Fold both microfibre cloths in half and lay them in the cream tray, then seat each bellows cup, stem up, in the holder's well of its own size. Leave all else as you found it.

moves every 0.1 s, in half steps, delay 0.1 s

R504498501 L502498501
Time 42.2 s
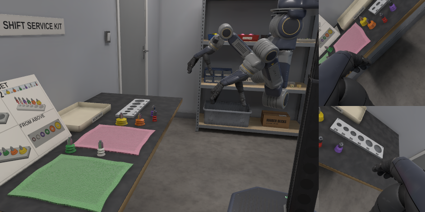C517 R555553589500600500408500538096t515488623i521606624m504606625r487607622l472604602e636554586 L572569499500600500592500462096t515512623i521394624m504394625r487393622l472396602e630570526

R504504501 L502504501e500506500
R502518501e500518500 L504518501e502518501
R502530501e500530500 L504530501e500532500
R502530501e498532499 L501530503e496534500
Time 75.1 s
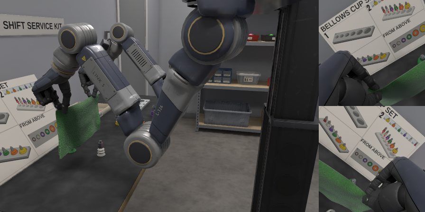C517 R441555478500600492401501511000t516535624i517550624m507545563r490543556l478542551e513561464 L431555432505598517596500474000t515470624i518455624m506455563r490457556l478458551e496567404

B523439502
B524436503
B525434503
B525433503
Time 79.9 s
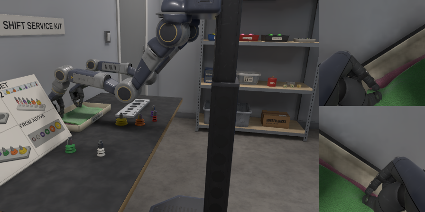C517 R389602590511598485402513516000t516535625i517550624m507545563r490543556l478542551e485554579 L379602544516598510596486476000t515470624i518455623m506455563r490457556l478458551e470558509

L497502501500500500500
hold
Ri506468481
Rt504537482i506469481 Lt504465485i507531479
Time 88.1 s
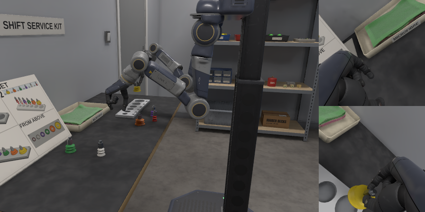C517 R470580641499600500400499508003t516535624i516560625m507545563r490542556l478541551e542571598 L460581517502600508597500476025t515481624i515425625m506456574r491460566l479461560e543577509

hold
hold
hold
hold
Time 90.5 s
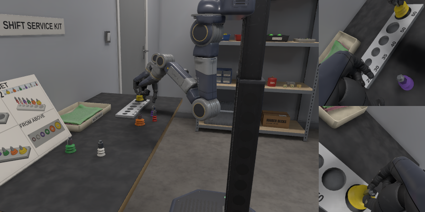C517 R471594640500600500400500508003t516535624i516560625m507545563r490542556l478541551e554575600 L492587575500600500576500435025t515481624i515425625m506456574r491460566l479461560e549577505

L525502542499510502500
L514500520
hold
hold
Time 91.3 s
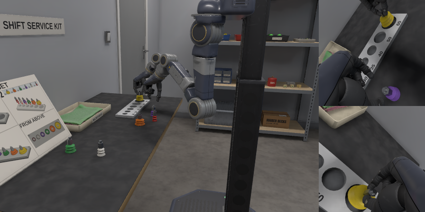C517 R471595640500600500400500508003t516535624i516560625m507545563r490542556l478541551e554575600 L495587581500600500573500432025t515481624i515425625m506456574r491460566l479461560e547577506

R503522499
R503520499
R503512499
R503504499
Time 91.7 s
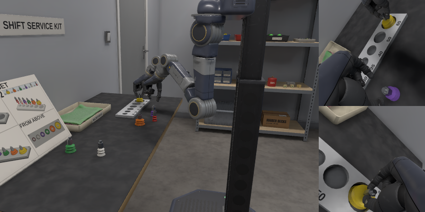C517 R471599640500600500400500508003t516535624i516560625m507545563r490542556l478541551e557575601 L495587581500600500573500432025t515481624i515425625m506456574r491460566l479461560e547577506

hold
hold
Rt501506498i501494498 L500516500t500495500i500504500
R501498498t500499500i500499500 L500532500
Rt500498500i500501500 L500544500t500495500i500504500
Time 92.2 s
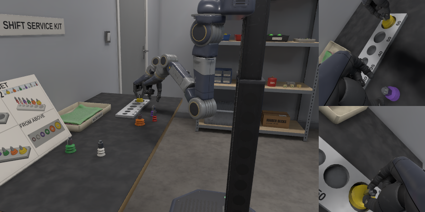C517 R471599640500600500400500508003t516534624i516560625m507545563r490542556l478541551e557575601 L495590581500600500573500432022t515478624i515427625m506456574r491460566l479461560e549577505

R503494499t500498500i500503500 L502548501t500496500i500504500
R502476501t500497500i500504500 L502542501t500496500i500504500
R502454501t500492500i500508500m500500502r500499502l500499501 L503530499t500496500i500504500
R509440505t500489500i500510500m500500504r501497503l501498503 L501516498t500496500i500504500
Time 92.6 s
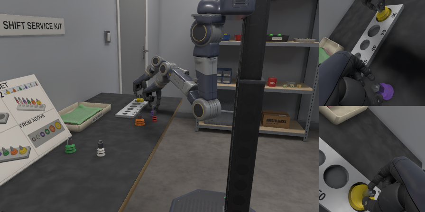C517 R471596640500600500400500508009t515530624i516564625m507545563r490542556l478541551e554575601 L495599581500600500573500432015t516473624i515432625m506456574r491460566l479461560e552577502

R521438517500502500500i500508500m499500506r500499506l501499505 Lt500496500i500504500
R544448536500504500500t500495500m499500506r500500504e475494499 Lt499496500i500504500
R564462552500504500500i500502500m500500505r500500503l500500502 Lt499496500i500504500
R570472557500504500500m500499505r500500502l500500502 Lt499495500i500505500
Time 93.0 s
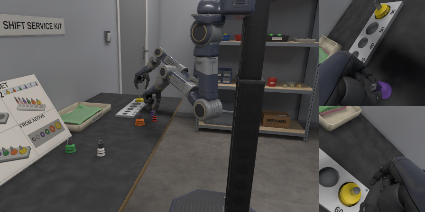C517 R477584646499600500400499510023t515521624i516573625m506545570r490541562l479540556e549574601 L494600581500600500573500432008t515469625i515436625m506456574r491460566l479461560e552577501

R567476555498504499500r500500502 Lt500497499i500503499
R555482542498504499500r500500502 Lt501492497i501508497m500500498r499500498l500499498
R538486529r500500502l500500502 Lt502487495i502513495m500500497r500500497l501500497
R518492513t500499500r500500502 Lt502486496i502513496m500500497r500500497l501500497
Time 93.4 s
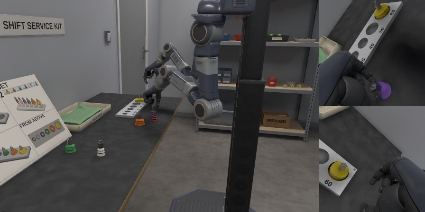C517 R490580657499600499401499512024t515520624i516574625m506544574r490540564l478539558e547573604 L495600581500600500573500432005t515467624i515438625m506456573r490459565l479461559e552577501

R506496502l501500501 L503496499m500500497r500500497l501499497
Rl501500501 L503476499m500500497r500500497l501500497
L497456501t501488496m500500497r500500497l500500498
L481442510m500500497r500500497l500500498
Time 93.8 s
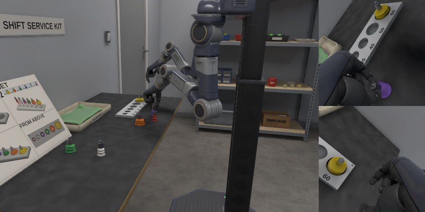C517 R491579658500600500401500512024t515519624i516574625m506544574r490540566l479539559e546573604 L495597581500600500573500432003t515466624i515439625m507456570r490460561l479460555e550577503

L461442519500498500500
L436462527500496500500m500500497r500499497l500499498
L421486534501494498500
L415496538500494500500i502512496m500500497
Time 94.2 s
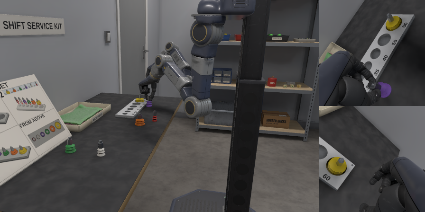C517 R491579658500600500401500512024t515519624i516574625m506544574r490540566l479539560e546573604 L484588586500600500574500433003t515465624i516439625m507456566r491459558l479460552e538576514

R503498499 L417500539500494500500m500500497r499499499l500499499
L422508537502494501500
L430516531
L457528518501498503500m500499499r500498499
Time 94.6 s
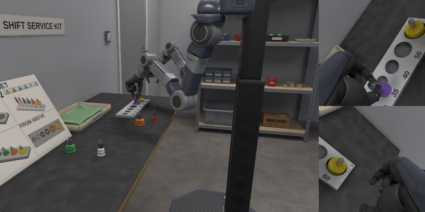C517 R491579658500600500401500513024t515519624i516574625m506544574r490540566l479539560e546573604 L464590595501600500577500437003t516465624i516439625m507456563r490458556l478459551e527572523

L485532507
L500522500
hold
hold
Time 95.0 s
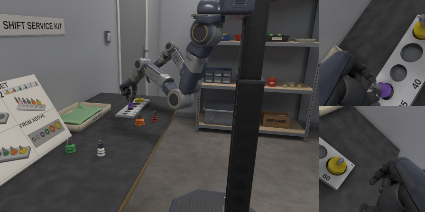C517 R491579658500600500401500513024t515519624i516574625m506544574r490540566l479539560e546573604 L462594597500600500578500437003t516465624i516439625m507455562r490457556l478459551e527572523

hold
L499508497
L499518497
L501522498
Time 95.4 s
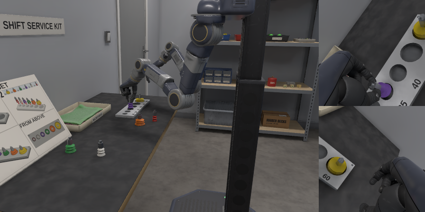C517 R491579658500600500401500513024t515519624i516574625m506544574r490540566l479539560e546573604 L461596596500600500578500437003t516465624i516439625m507455562r490457556l478459551e527573522

L501520496
L501514496
hold
L503500499
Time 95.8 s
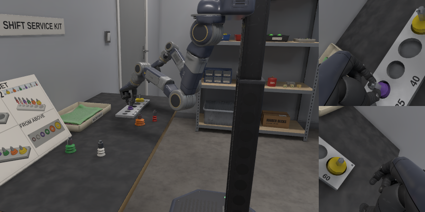C517 R491579658500600500401500513024t515519624i516574625m506544574r490540566l479539560e546573604 L461599596500600500578501437003t516465624i516440625m507455562r490457556l478459551e528573522

hold
Lt500492497i501509497
L501498498t500497499i500503499
Lt500501500i500499500
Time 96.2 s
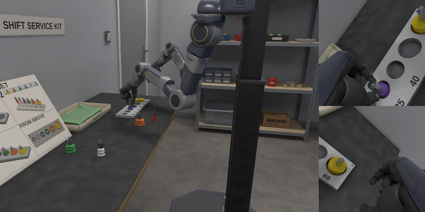C517 R491579658500600500401500513024t515519624i516574625m506544574r490540566l479539560e546573604 L461599596500600500578500437004t515466624i516440625m507455562r490457556l478459551e528573522

Lt500502500i500498500
R502498494 L503494499t500503500i500497500
R503500475500496500500 L503474499t500504500i500496500
R504502450502492501500 L501454496t500512500i500489500m500501505r500502503l500501502
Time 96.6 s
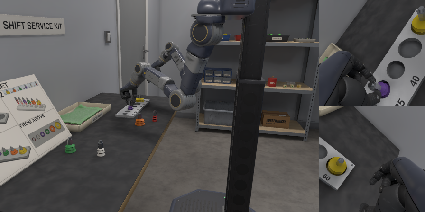C517 R491579657500600499401500512024t515519624i516574625m506544574r490540566l479539560e548574604 L461598596500600500578500437008t515469624i516436625m507455562r490457556l478459551e528573522

R505506425502490501500 L500442483500498500500m500501506r500501503l500502505
R507506408500488500500 L497444463500494500500m500500506r500502506l500501504
R506506400498486499500 L495464434500490500500m499500506r500501503
R507508398500484500500 L494488408500488500500t500502501m499501505l501500502
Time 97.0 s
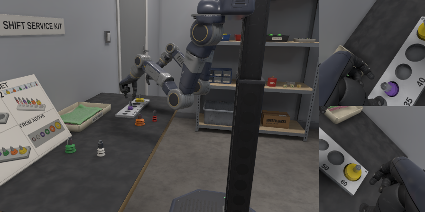C517 R492580638500600500400500503024t515519624i516574625m506544574r490540566l479539560e566577604 L461587588499600500580501440024t515480624i515426625m507456570r490459561l478460556e527573521

R507508398500484500500 L492498397500488500500m500501504r500500502
R506508400498484499500 L492500397499486497500l500500502
R506508400498486499500 L491502398499486497500r500500502l500500502
R506508400500486500500 L491502398500486500500r500500502
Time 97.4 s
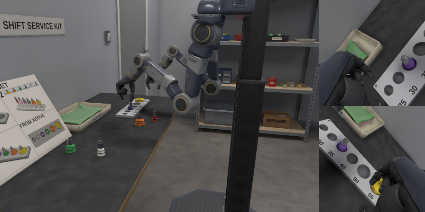C517 R494582619500600500400500492024t515519624i516574625m506544574r490540566l479539560e580576611 L459586569500600500585500448025t515481625i516426625m506457574r490459563l478460558e535576514

R506508400499484502500 L492500397500486500500r500500502
R506508400499484502500 L492500397498488499500l501500501
R506508400500486500500 L493500399498488499500r500501501
R506508400498486499500 L493500399499486502500r500501501l500501501
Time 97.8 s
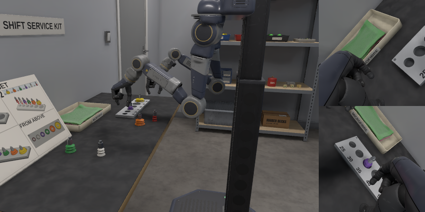C517 R495584597500600501402500481024t515519624i516574625m506544574r490540566l479539560e582576616 L457587547500600500590500456025t515481625i516426625m507457574r490459565l479460559e541577510

R506508400498484499500 L491500398499486502500
R505508401500484500500 L492500397500486500500
R506506404500486500500 L492500397500486500500
R506506410499486502500 L493500399498486499500
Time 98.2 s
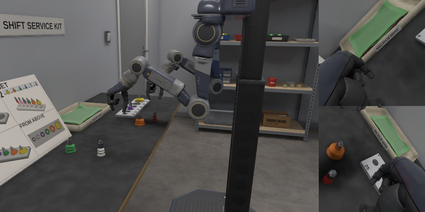C517 R496586575500600500405500470024t515519624i516574625m506544574r490540566l479539560e577577614 L456587524500600501594501466025t515481625i516426625m507457574r490460566l478461560e544577508

R505504429499490502500 L493500399498486499500
R504504450498492499500 L493500399500488500500
R503502475 L493500401500488500500
L491498400498486499500
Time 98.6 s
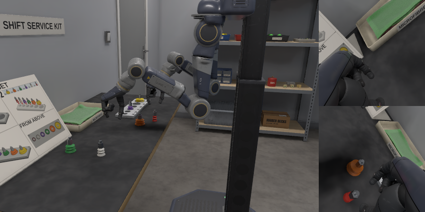C517 R497587561500600500407500463024t515519624i516574625m506544574r490540566l479539560e573577611 L454587502500600501597500475025t515481625i516426625m507457574r490460566l478461560e540577508

L493498399498486499500
L493498399500486500500
L494498404499486502500
L494500410497488501500
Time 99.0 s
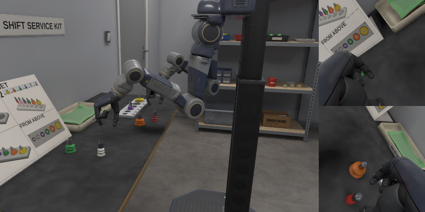C517 R497587561500600500407500463024t515519624i516574625m506544574r490540566l479539560e573577611 L452587480500600501599500486025t515481625i516426625m507457574r490460566l478461560e532575506

L495500428498490499500
L498498450500494500500
L500498477
L502498494
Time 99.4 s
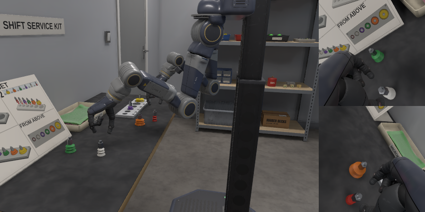C517 R497587561500600500407500463024t515519624i516574625m506544574r490540566l479539560e573577611 L451587465500600501600500492025t515481625i516426625m507457574r490460566l478461560e526574504

L502498501498498499500
hold
hold
hold
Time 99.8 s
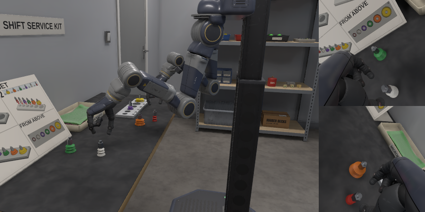C517 R497587561500600500407500463024t515519624i516574625m506544574r490540566l479539560e573577611 L451587465500600500600500492025t515481625i516426625m507457574r490460566l478461560e526574504

hold
L503496503
hold
L503498503
hold
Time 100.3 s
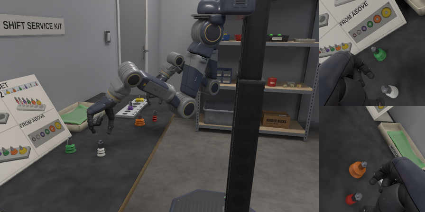C517 R497587561500600500407500463024t515519624i516574625m506544574r490540566l479539560e573577611 L451587466500600500600500492025t515481625i516426625m507457574r490460566l478461560e526574504

L501498503
hold
R503508499t500504500i500496500
R501524498
R501538498
R503546499t499503500i499496500
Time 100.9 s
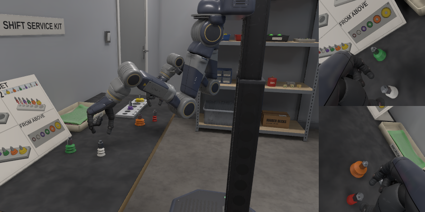C517 R496591560500600500407500463020t515523624i516571625m506544574r490540566l479539560e575577613 L451587466500600500600500492025t515481625i516426625m507457574r490460566l478461560e526574504

R502546501
R502538501t500503500i500496500
R502524501i500496500
Rt500503500i500496500
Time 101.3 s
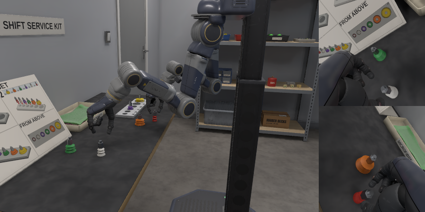C517 R496600560500600500407500463015t515525624i515567625m506544574r490540566l479539560e577577616 L451587466500600500600500492025t515481625i516426625m507457574r490460566l478461560e526574504

Ri500496500
Rt500503500i500496500
Rt500503500i500495500
Rt500503500i500495500
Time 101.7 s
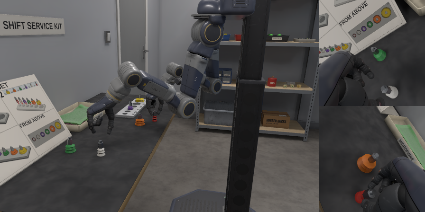C517 R496600560500600500407500463009t515528624i515562625m506544574r490540566l479539560e577577616 L451587466500600500600500492025t515481625i516426625m507457574r490460566l478461560e526574504

Rt500503500i501495500
R502500501i501496498l500500499
Rt501508498i502492497m500500497r500500497l500500498
Rt501512497i501489496l501500497
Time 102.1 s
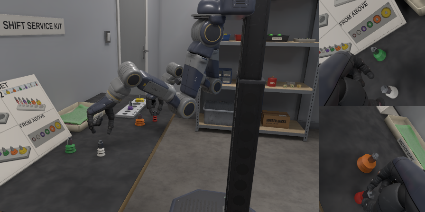C517 R496600560500600500407500463007t515529624i516559625m506544574r490540566l479539559e577577616 L451587466500600500600500492025t515481625i516426625m507457574r490460566l478461560e526574504

R502486501t501512496m500500497r500500497
R502462501t501513496i501488496m500500497r500500497l501500497
R486444508500502500500i502488496m500500497r500500497
R459440517500506500500m500500497r500500497l500500498
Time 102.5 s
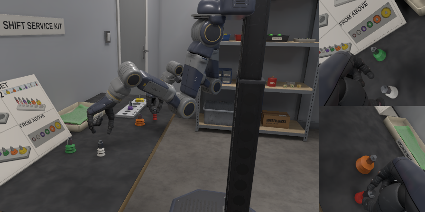C517 R496595560500600500407500463004t515532624i516558625m506544570r490540562l479539556e575577613 L451587466500600500600500492025t515481625i516426625m507457574r490460566l478461560e526574504

R434454528500508500500t501512497i502488496m500500497r500500497l500500498
R414478536502510501500m500500497l500500498e449496438
R407494537500512500500m500500497r500501498l500501498e448492440
R407500537500510500500m500500497
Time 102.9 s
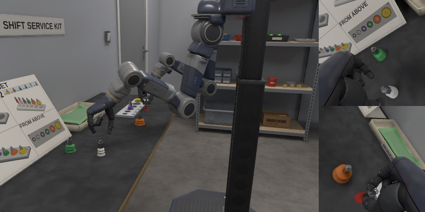C517 R480588566500600500405500470004t515532624i516557625m506544566r490540558l479540553e564576600 L451587466500600500600500492025t515481625i516426625m507457574r490460566l478461560e526574504

R406504539501512503500
R411508537501512503500m500501498r499501499l500501499
R431520529499508502500
R463532518499504502500
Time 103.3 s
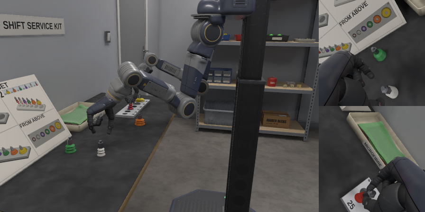C517 R459590574501600500403501478004t515532624i516557625m506545563r490541557l478541551e552573593 L451587466500600500600500492025t515481625i516426625m507457574r490460566l478461560e526574504

R489532507r500501499l500501499
hold
hold
hold
